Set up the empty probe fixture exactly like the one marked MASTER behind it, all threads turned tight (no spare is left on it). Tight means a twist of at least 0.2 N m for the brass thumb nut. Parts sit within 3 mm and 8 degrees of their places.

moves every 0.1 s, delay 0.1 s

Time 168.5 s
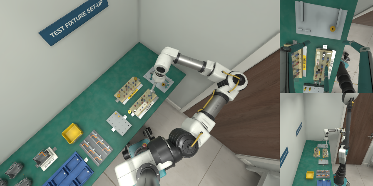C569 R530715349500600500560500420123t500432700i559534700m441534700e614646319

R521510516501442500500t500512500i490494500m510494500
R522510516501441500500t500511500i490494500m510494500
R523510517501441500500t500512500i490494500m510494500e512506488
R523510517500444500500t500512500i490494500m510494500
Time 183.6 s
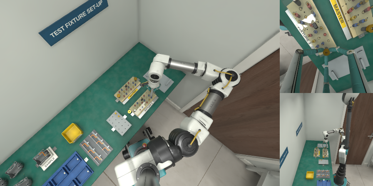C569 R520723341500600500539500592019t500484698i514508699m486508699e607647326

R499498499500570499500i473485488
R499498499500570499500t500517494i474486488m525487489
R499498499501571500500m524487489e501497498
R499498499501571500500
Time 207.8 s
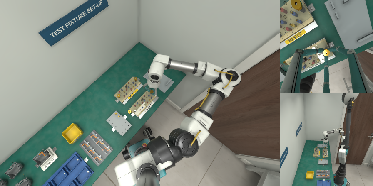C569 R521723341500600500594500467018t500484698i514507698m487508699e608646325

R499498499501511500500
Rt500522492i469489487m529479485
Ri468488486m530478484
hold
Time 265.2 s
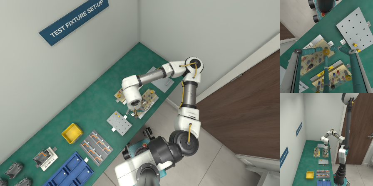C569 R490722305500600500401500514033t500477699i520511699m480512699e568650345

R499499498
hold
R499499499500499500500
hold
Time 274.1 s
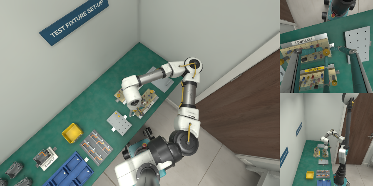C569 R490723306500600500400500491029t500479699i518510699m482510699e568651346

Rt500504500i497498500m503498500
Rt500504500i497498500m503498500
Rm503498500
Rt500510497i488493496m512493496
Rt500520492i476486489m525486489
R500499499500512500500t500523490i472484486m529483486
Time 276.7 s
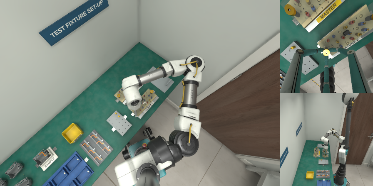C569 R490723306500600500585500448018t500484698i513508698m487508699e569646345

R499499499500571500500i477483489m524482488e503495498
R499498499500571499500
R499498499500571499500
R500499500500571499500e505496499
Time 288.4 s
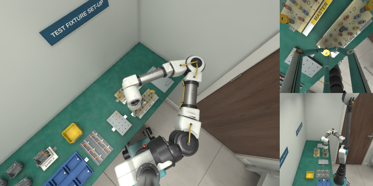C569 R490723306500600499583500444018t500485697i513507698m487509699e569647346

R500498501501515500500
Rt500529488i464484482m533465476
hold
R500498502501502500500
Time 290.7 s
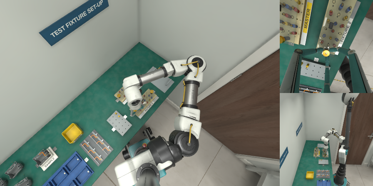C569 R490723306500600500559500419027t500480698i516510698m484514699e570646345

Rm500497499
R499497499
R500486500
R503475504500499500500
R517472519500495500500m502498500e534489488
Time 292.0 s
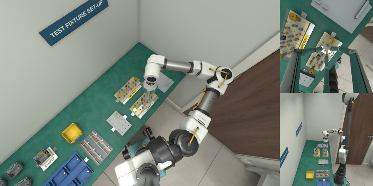C569 R517715337499600500579500439033t500477699i520511699m480512699e606649327

Ri501501500
R501499502501499499500
Ri501500500
hold
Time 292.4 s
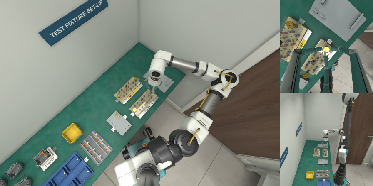C569 R520715341500600500581500442034t500476700i521512699m480512699e607650326

hold
R500507498500493500500t500503499i497498499m503498499e504501497
R500516497500486500500t500508498i491495498m508495498e504504497
R500521497500482500500t500502500i498499500m502499500e504505497
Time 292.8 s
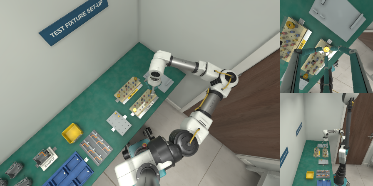C569 R520716341500600500583500445031t500478699i519511699m481511699e608650326

R500520498500483500500t500498501i502502501m498501501
R500513499500489500500t500496501
hold
R499501499i501500500
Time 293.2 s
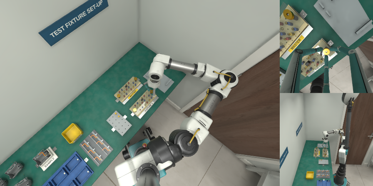C569 R521723341500600500592500460030t500478700i519511699m482511699e608651326

hold
hold
Rt500505500i495497500m504498500
Ri491495500
Rt500505500i496498500m504498500
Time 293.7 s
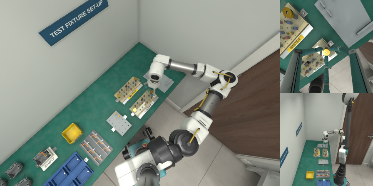C569 R521723341500600500592500460026t500481700i517510699m483510699e608651326

Rt500505500i501500500m504498500
Rt500502500i497498499m501499500
Rt500512495i482489493m515491494
Rt500520491i471483487m525485488
Rt500521491i472484487m526485488
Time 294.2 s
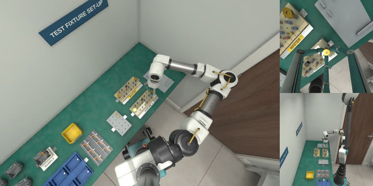C569 R521723341500600500592500460019t500484698i514508699m486508699e608651326

R500498499500504500500i472483487m526485488
R500498500500511500500t500522492i470482486m527483487
R500498501500514500500
R500498501501511500500t500524490i468481484m528480485
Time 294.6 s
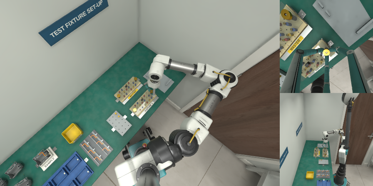C569 R521723341500600500588500452018t500484698i514507699m488510699e608651326

Rt500528489i463480481m532477483
Rt500531487i459478478m535474480
Rt500532486i457477476m536472478
Ri457478476
R500498501500502500500m535471478
R500498501500507500500
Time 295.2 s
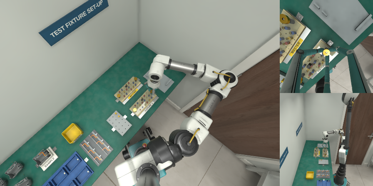C569 R521723341500600500586500448018t500485698i514507699m489511698e608651326

R500498501500511500500
R500498501501510500500m534470478
R501498501501507500500
Ri455480476m532468478
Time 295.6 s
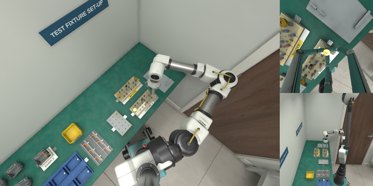C569 R521723341500600500581500441018t500485698i515506699m490511698e608651326

hold
Ri455481476m531467478
hold
Rt500517494i476490490m518484491
Rt500501500i500500501m501500500
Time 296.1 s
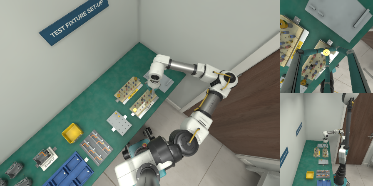C569 R521723341500600500580500440018t500485698i515506699m489511698e608651326

Rt500499500i501500500m499500500
Rt500499500i501501500m499500500
Rt500499499i502501499m500500499
R500498500500500500500t500498500m500500499
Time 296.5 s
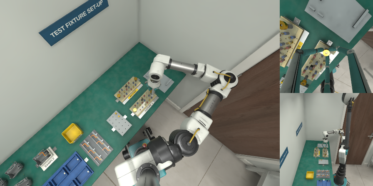C569 R521723342500600500579500439025t500482698i517508699m485514699e608651326

Rt500494500i505503500m496500499
R499498499t500495501i504503500m495499500
Ri502503501m494498501
R499499498m497499501
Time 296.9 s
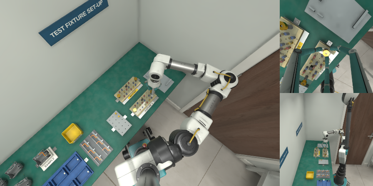C569 R521723342500600500580500439034t500476699i521511699m480513699e608651326

R499493498i500501500
R500482497
R501466492
R504451481
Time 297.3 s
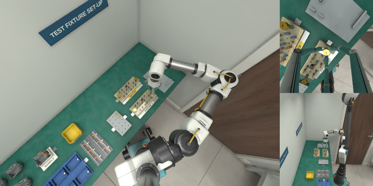C569 R521718341500600500580500439035t500476699i521512699m479512699e608650325

R508441470e510483490
R511437461e512482488
R511443460e510483489
R509453465
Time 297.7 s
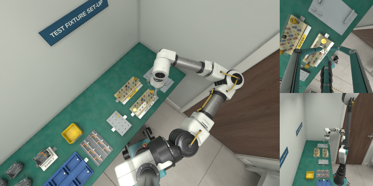C569 R524698330499600501580501439035t500476699i521512699m479512699e611644323

R506468476
R503482487
R501493494
hold
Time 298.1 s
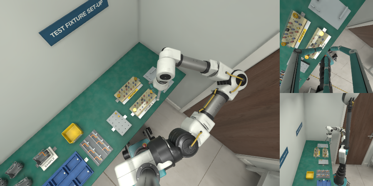C569 R526691325500600500580501439035t500476699i521512699m479512699e611642322

hold
hold
hold
hold
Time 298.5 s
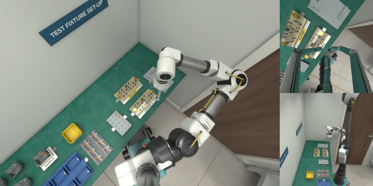C569 R526691325500600500580500439035t500476699i521512699m479512699e611642322

hold
hold
hold
hold
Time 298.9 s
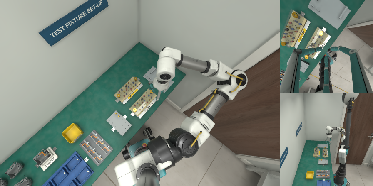C569 R526691325500600500580500439035t500476699i521512699m479512699e611642322

done
